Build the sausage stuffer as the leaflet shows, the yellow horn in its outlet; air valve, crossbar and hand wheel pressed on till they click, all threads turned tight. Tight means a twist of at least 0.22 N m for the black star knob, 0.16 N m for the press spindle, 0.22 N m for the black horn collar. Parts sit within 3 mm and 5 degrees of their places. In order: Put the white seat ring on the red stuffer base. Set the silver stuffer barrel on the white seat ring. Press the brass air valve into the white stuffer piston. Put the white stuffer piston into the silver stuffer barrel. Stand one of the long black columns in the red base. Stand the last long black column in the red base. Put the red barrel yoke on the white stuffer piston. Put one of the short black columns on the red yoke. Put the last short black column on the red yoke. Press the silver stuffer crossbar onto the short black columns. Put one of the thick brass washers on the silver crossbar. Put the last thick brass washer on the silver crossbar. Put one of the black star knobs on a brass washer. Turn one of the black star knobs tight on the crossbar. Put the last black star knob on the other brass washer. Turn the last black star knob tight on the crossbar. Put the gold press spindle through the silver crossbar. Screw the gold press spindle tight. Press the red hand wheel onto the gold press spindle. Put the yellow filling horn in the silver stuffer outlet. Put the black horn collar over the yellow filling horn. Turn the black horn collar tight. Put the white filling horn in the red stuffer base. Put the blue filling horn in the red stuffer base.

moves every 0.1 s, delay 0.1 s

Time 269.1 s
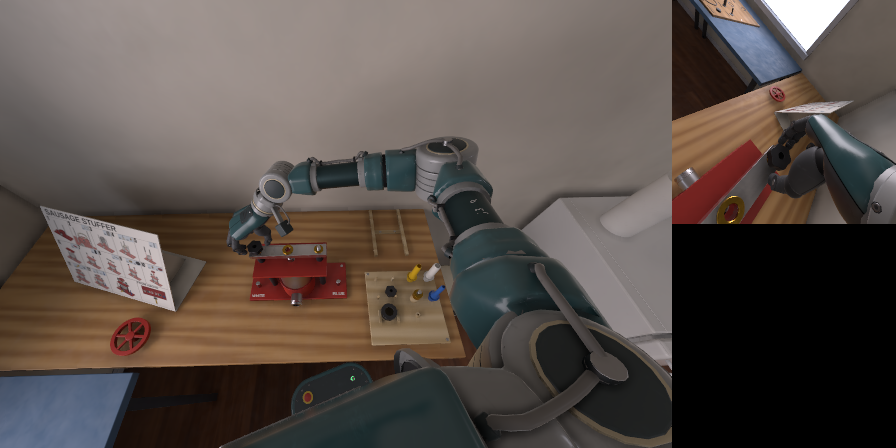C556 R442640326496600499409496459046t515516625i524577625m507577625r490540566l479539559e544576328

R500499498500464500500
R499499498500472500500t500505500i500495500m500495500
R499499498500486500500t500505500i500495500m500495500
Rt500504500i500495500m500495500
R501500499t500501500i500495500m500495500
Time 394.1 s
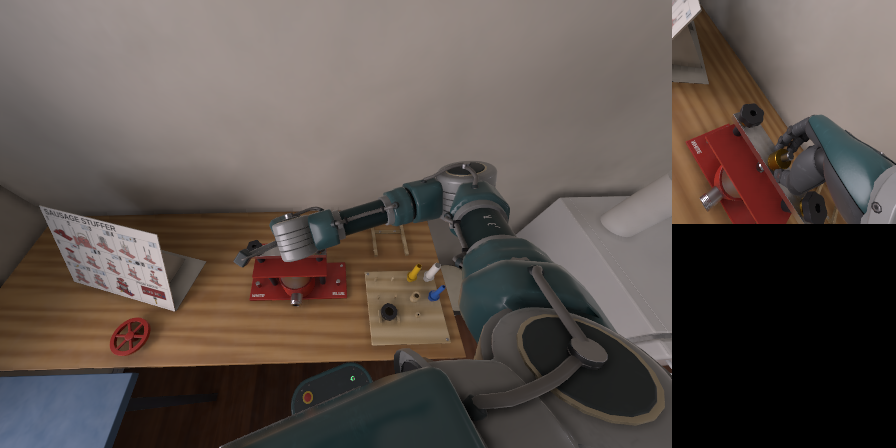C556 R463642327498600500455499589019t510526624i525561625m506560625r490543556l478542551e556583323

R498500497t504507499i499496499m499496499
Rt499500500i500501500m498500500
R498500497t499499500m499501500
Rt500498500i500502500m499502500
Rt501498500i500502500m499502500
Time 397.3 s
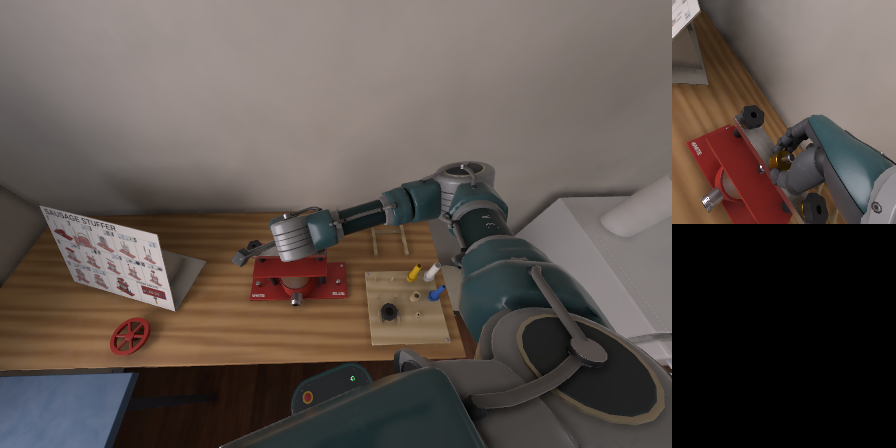C556 R462642327498600500456499590021t515524624i526558626m506561625r490541564l479540558e555583323

R500512498t503533488i494483493m499485493l500500498
R500513498t504536485i493482492m499484492r500500497l500500498
Rt504538484i494481491m499483491r500500497l500500498
Ri495480491l500501498
Rt505538485m499483492r500501497l500501498
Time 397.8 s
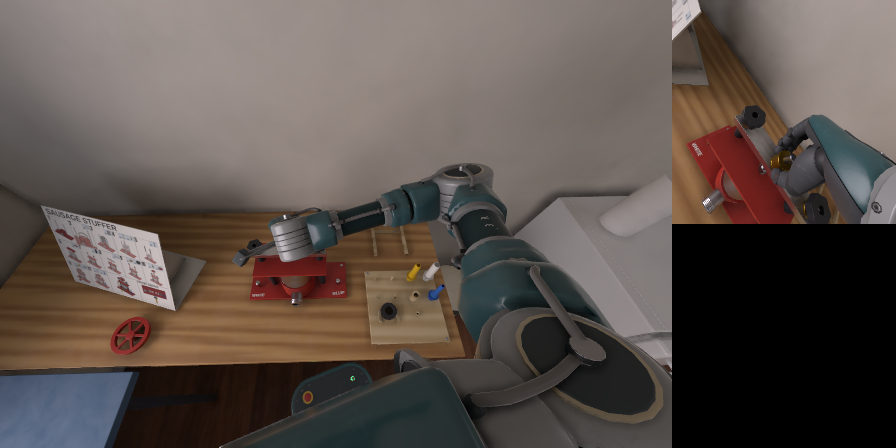C556 R462643328497600500456499590020t514524624i525557625m506561624r490540559l479540554e555584324

Rl500501498
R500513499i491486493r500501498l500501498
R501516500
R502517500r499501499l500501499
Ri495484493
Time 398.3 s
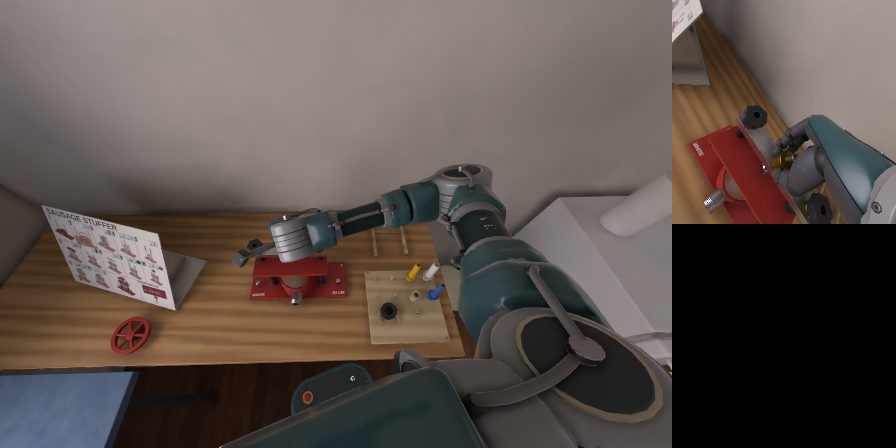C556 R461643328497600500455499590018t512525623i525555625m503562624r490541557l478541552e555585324

hold
hold
R503514501t506535487r500501499
R503507501499500499500t502518495i497493497m501492497
R502500501t499500500i499500500m500499500r500499500
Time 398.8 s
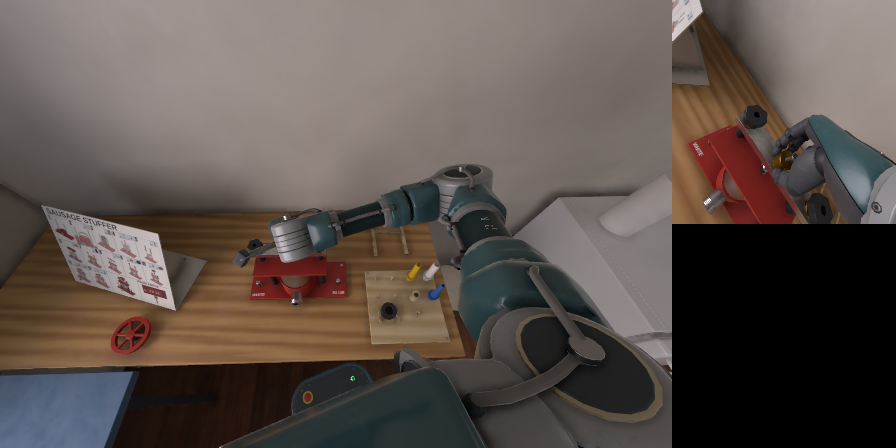C556 R462643328497600500455499589018t513525623i526554625m503562624r490542556l478542551e555585324

R502499500t499499500i500501500m500501500r500499500e502495501
Rt499499500i500501500m500501500
Rt500499500i500502500m500502500
Rt499498499i499503499m499503500
Rt501493500i500513500m501511501r500499504l500500502
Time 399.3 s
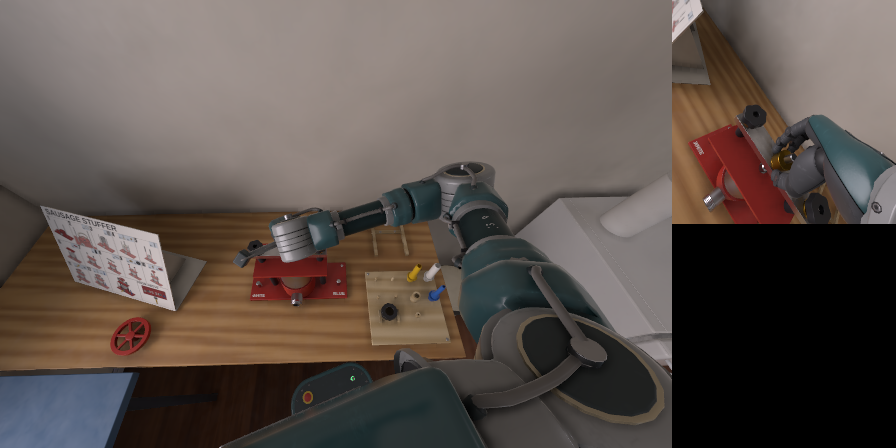C556 R462643326498600499455500589024t513522624i527558625m503565624r490542556l478542551e556584323

R501497500t501495501i498517499m502511501r500499503l501498505
R500493499t502498501i498518499m503507501r500499507l501497505
R496485496t501502501i497508500m502501500l501498505
R492477492i498500501m502499500r500500504l500500503
R483473482t501502500r500500502l500500502
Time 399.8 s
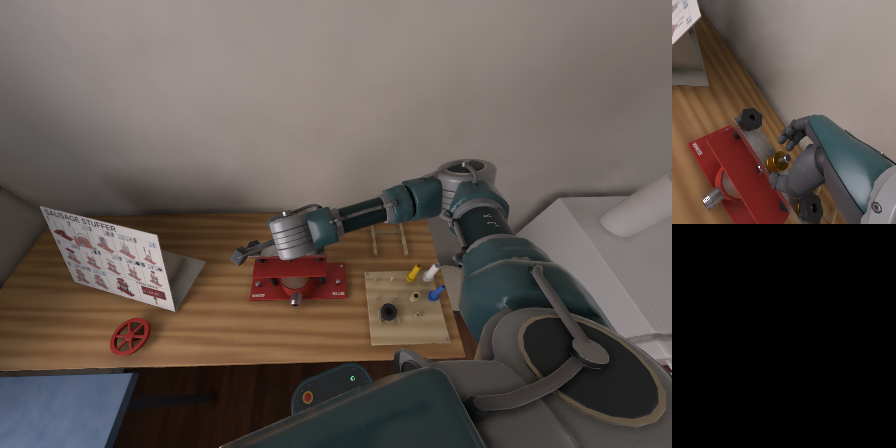C556 R462638326498600499455500590042t514519624i524577624m505574625r490540563l479539557e555583323

R471472469r500500502l500500502e462496509
R463479460r500500502e448502506
R461491457e443509499
R465506461e451514494
R472519471e464516491
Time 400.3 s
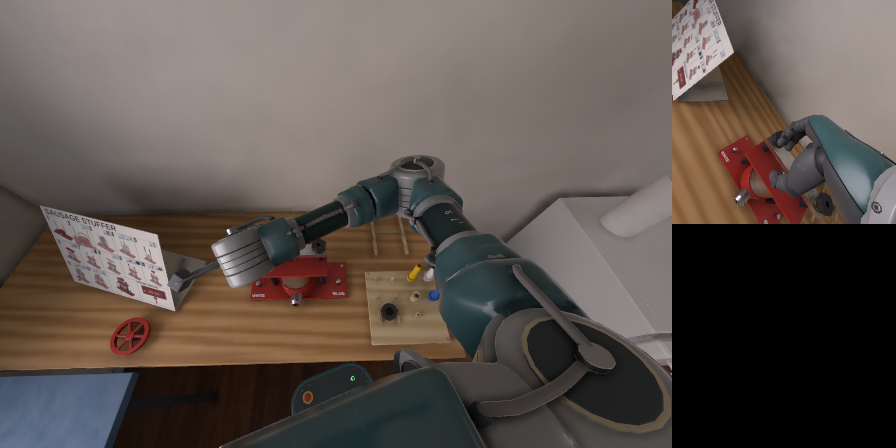C556 R446628308498600499455500589039t515520624i524574625m506574625r490540566l478539559e534583326

R482523482e478514491
R491520490
R496514495
hold
hold
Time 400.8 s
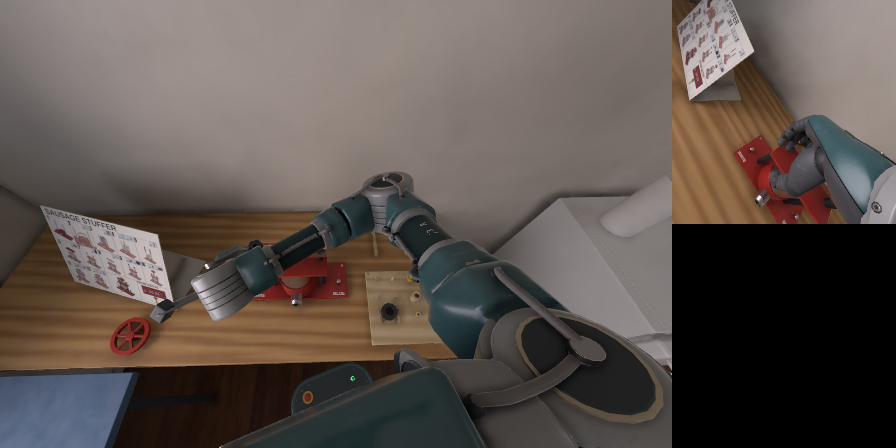C556 R439638302498600499455500590039t515520624i524574625m506574625r490540566l478539559e523590322

hold
B500502500
B500510500
B501521500
B502532500
B502541500
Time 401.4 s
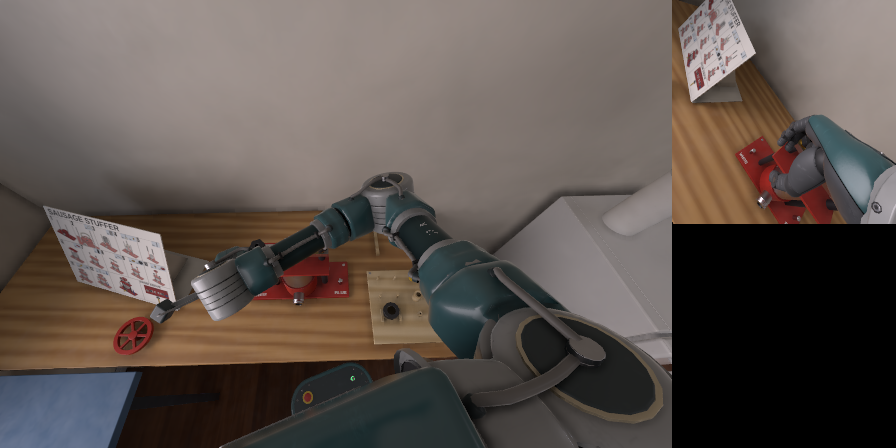C556 R438638301498600499455500590039t515520624i524574625m506574625r490540566l478539560e521589322

B502548500
B502554500
B502558499
B502560499
B503559499
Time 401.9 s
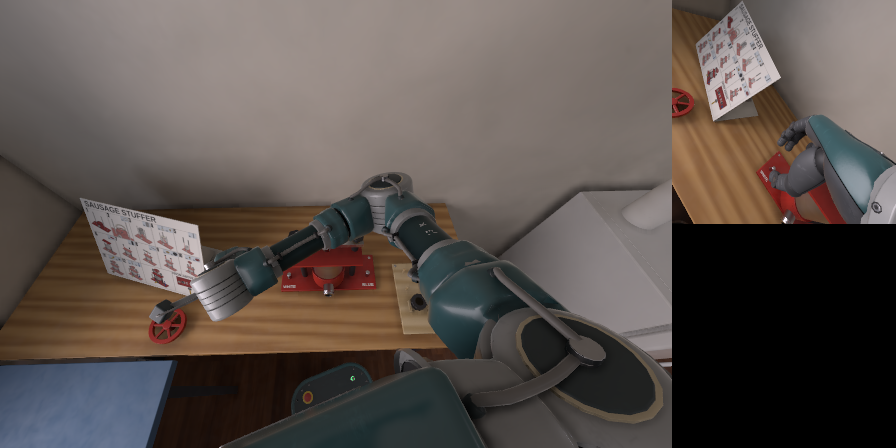C556 R439638302498600499455500590039t515520624i524574625m506574625r490540566l478539560e519590321

B503557500
B502554500
B502549500
B502541499
B502532499
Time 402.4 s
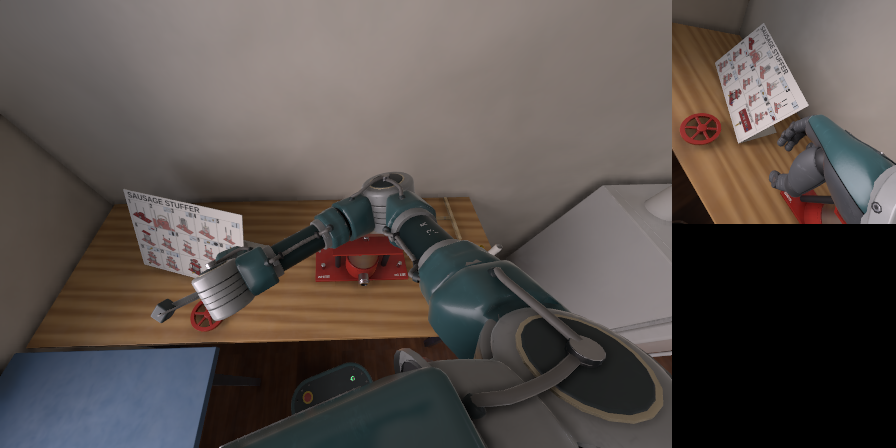C556 R439638302498600499455500590039t515520624i524574625m506574625r490540566l478539559e524590323

B501522500
B500512500
hold
hold
hold
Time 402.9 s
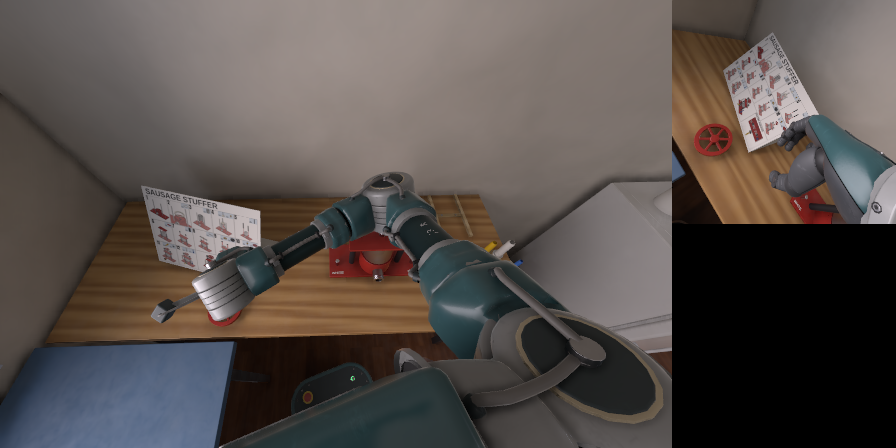C556 R439638302498600499455500590039t515520624i524574625m506574625r490540566l478539559e524589323

hold
hold
hold
hold
hold
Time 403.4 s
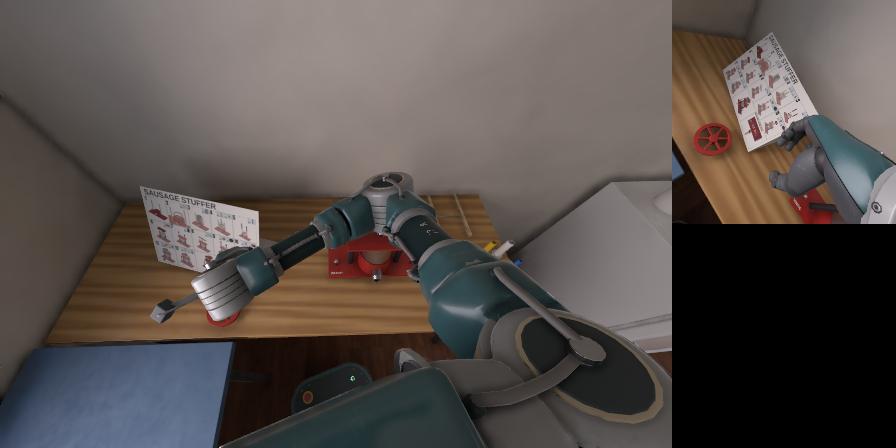C556 R439638302498600499455500589039t515520624i524574625m506574625r490540566l478539560e523589322

hold
Rt500496501i500505501m500496498
Rt500487502i497515502m499483488
Rt500476501i496522501m499471467
Rt500473498i495526497m500475458
Rt500480497i494518496m501487464
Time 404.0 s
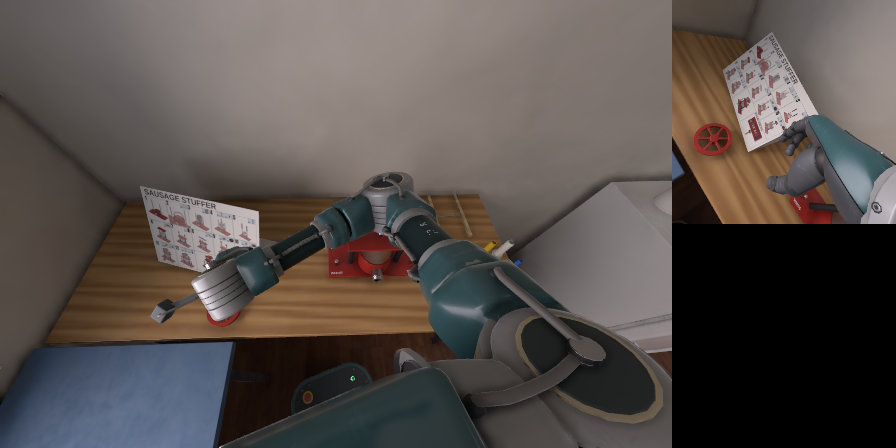C556 R439638302498600499455500590053t515503626i521592627m505550603r490540566l478539560e523589322

Rm501497480
hold
Rm500500497
hold
hold
hold
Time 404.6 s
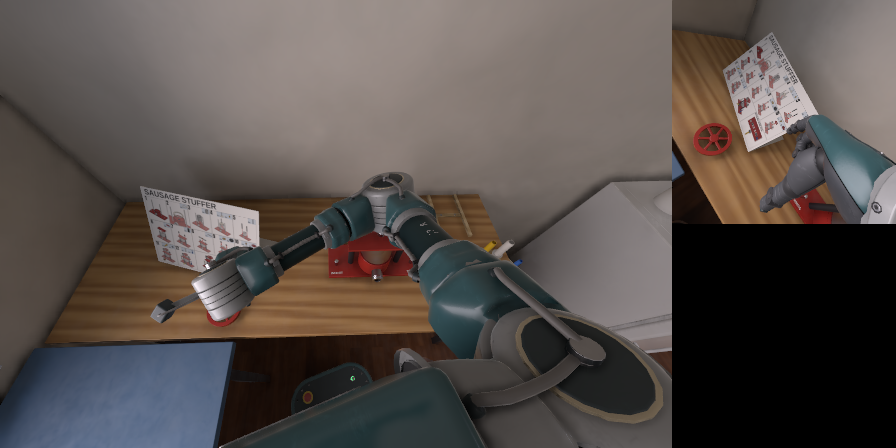C556 R439638302498600499455500590072t515488623i515606624m506543574r490540566l478539560e523589322

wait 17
R498501499500499500500i499498501
R491510499500494500500t500505501i499488502
R482521500500487500500t500511501i500482502
R473533501500480499500t500513501
R466542502501476499500t500513500i500490499e489503496
R463547501501475500500t500512500i500490500e484505494
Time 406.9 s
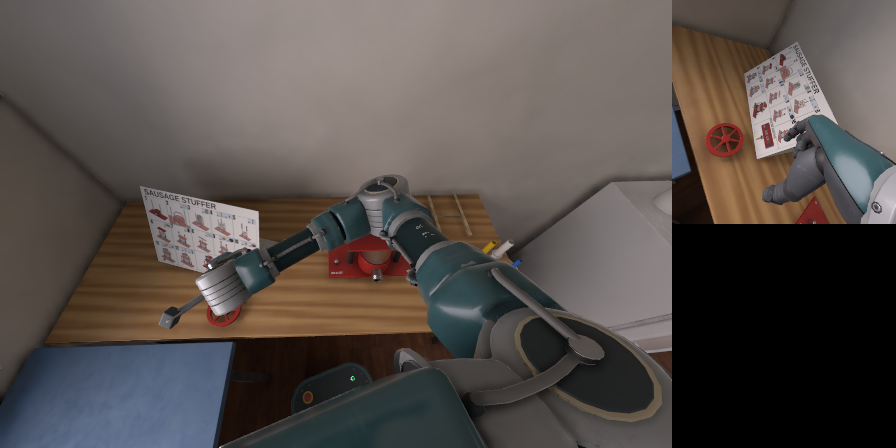C556 R430649302499600499437501577051t515500624i515588626m506543574r490540566l478539560e521591322

R463549500500477501500t500513500i500488500e480509490
R465550498500483501500t500513500i500495500e474515484
R465549497500489501500i500495500e470518478
R467549495500494501500t501507500i501491499m500500499r500500499l501500499e471527470
R471548494t500498500i500498500m500501500r500500501l501500500e477536461
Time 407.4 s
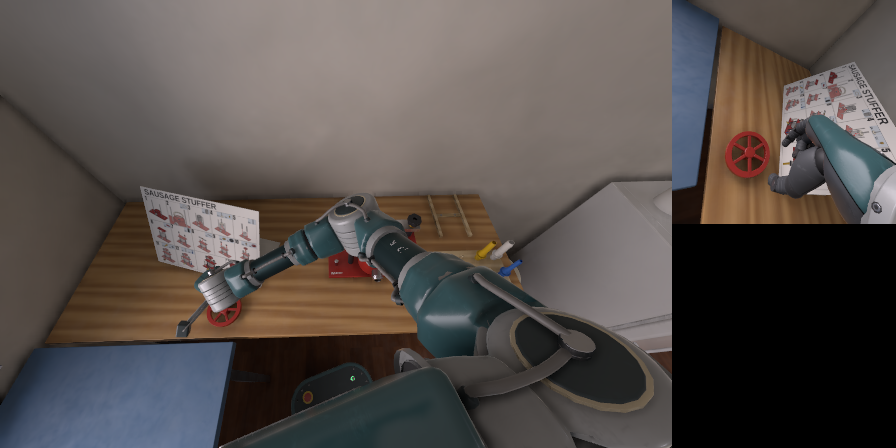C556 R409678302499600499415500553027t515517624i515575625m506543574r490540566l478539559e506600311

R480544494500499500500t500501500i500497500m500501500r500500501e485537459
R489538496i499503500m500500501r500500501e490531463
R496528498e495522471
R500519498e499515479
R501510498e500508489
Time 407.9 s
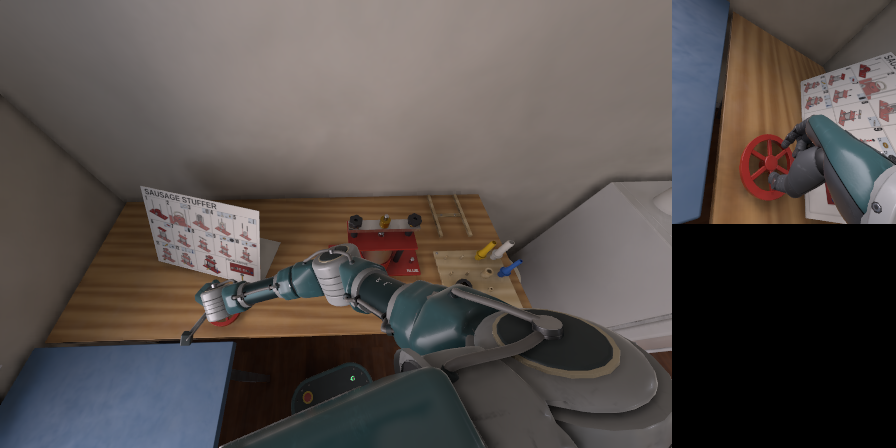C556 R403696301499600498415500552026t515518624i515575625m506544575r490540566l479539560e500614294

Re500504496
R500500499
hold
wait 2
R501500499
R502500499
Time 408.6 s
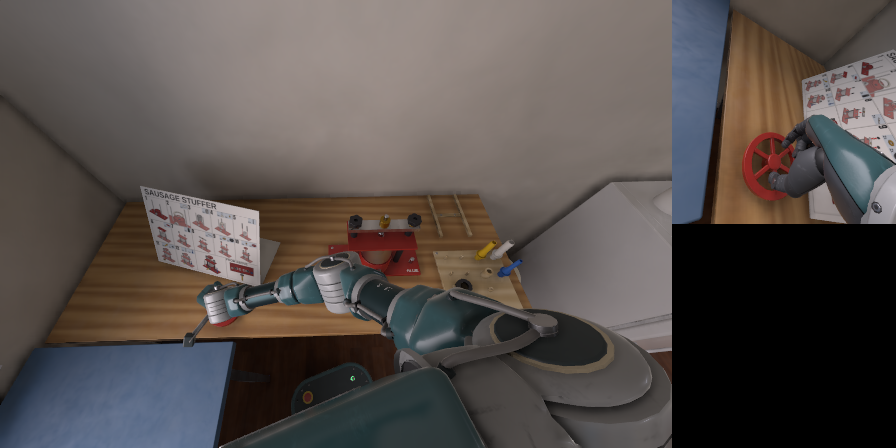C556 R403697301499600499415500553026t515518624i515575625m506544575r490540566l479539560e501615293

hold
hold
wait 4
R500510501
R499520502499499501500e493507484
R499520500e493507483
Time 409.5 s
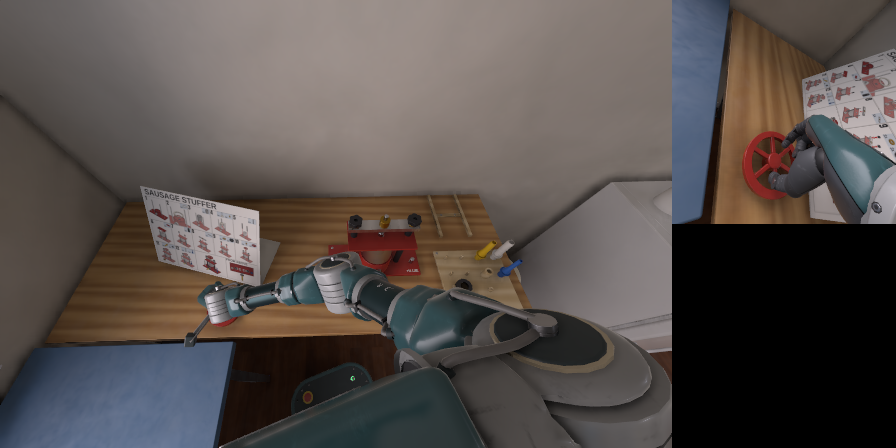C556 R403700301499600499415500552026t515518624i515575625m506544575r490540566l479539560e499616290

R500514499500500500500t500503500i500498500
R500507499t500505500i500496500
Rt500505500
Rt500504500i500496500
Rt500504500i500496500
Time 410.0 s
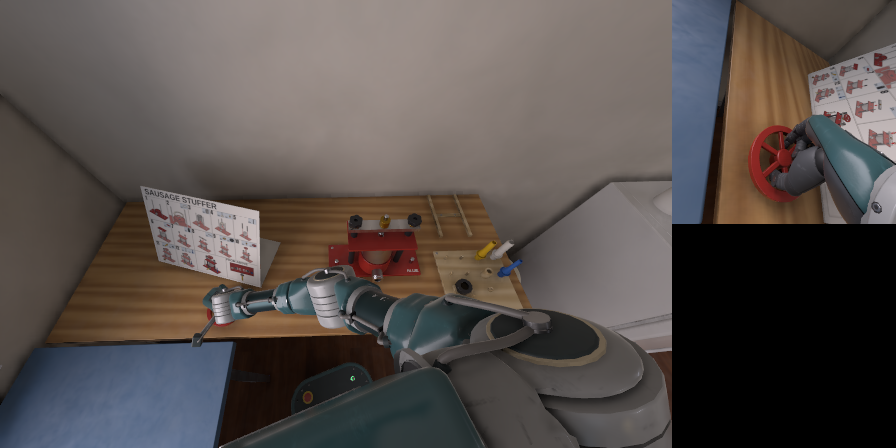C556 R403705302499600498415500552021t515522624i515572625m506544575r490540566l479539560e497617287

Rt500504500i500496500
Rt500504500i500496500
Rt500505500i500495500
Rt500505500i500495500
Rt500505500i500495500
Rt500506500i500499500
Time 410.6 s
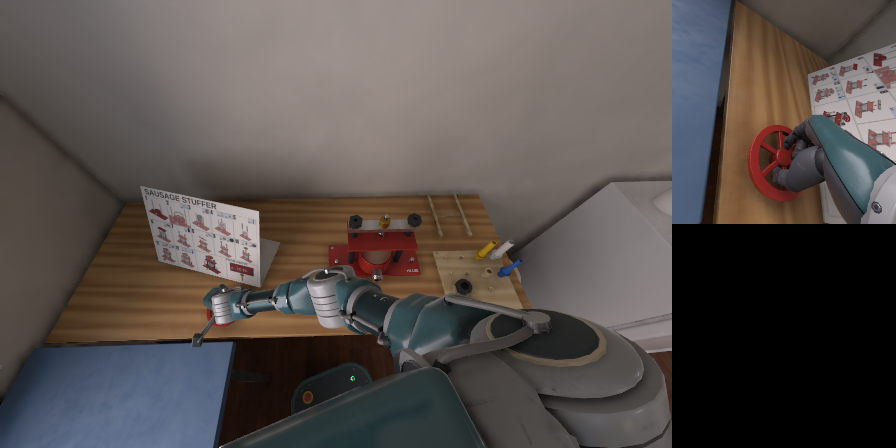C556 R403705301498600498415500552014t515527625i515568626m506544575r490540566l479539560e497617287

Rt500507499
Rt500508499
Rt500508499
hold
Rt501509498i501490498m500500499r500500499
Rt503523492i504475492m500500497r500500497l500500498
Rt505535484i507463484
Rt505539480i507460481m500500497r500500497l500500497
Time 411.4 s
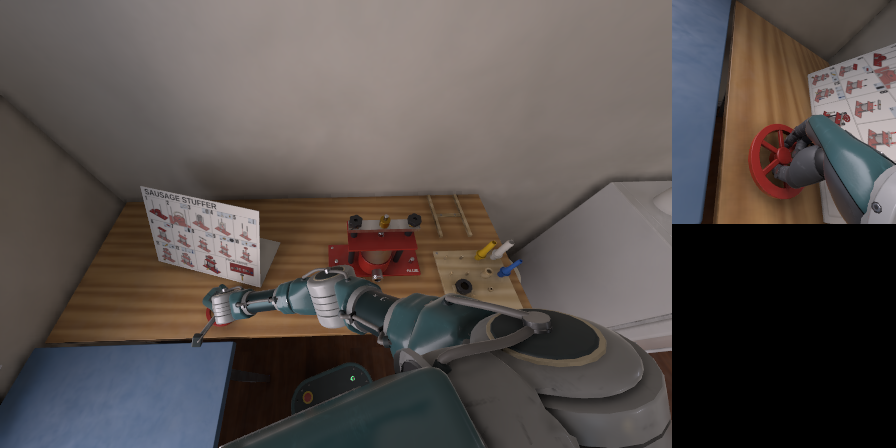C556 R403705302498600498415500552010t514531625i515568626m506544574r490540565l479539559e497617287

Rm500500497r500500497
Rt504531486i506467486m500500497r500500497l501500498
Rt503522491i504474491m500500497r500500497l501501498
Rt502517494i502479493m500500497r500500497l501501498
R500497499m500500497l500500498
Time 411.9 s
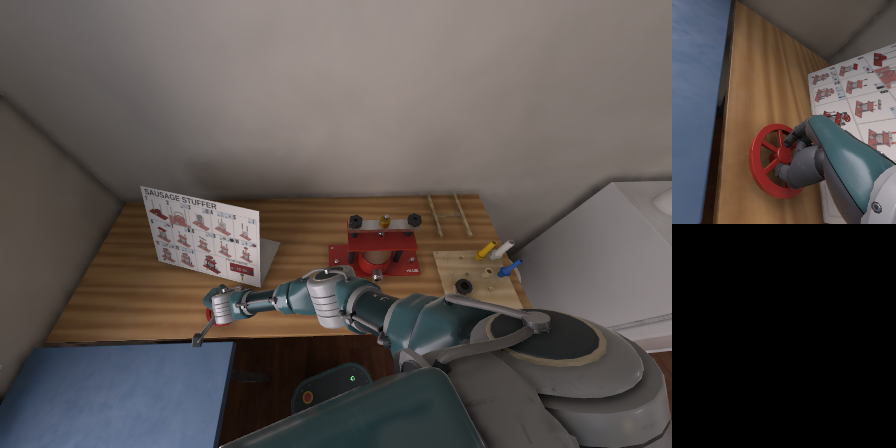C556 R403705301499600498415500552008t515533624i516568626m506544569r490540561l479540555e497617287

R501487499i502479494m500500497r500501497l500500498
R503475501
R512467505500503500500i503480494m500500497r500501498l500501498
R523463510500506500500t503523492i503476492r500501498
R535460516500509500500t504527490i504472490m500501498e542496528
